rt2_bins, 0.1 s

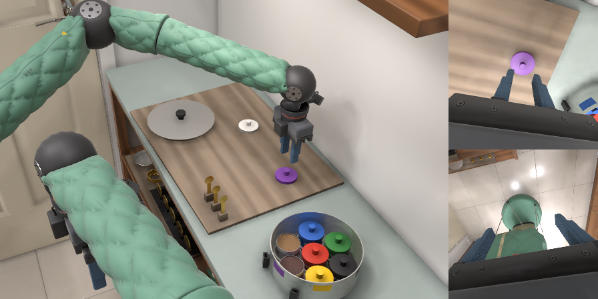R 348 -101 261, 0 0 -100, 0 -100 0, 110. L 916 143 92, 0 0 -100, 1 -100 0, 34. Base. Camera 283 -725 975, 35 69 -63, 89 -45 1

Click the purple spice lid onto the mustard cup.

0 128 128 128 128 128 128 0 127 128 120 128 128 128 176 128 128 128
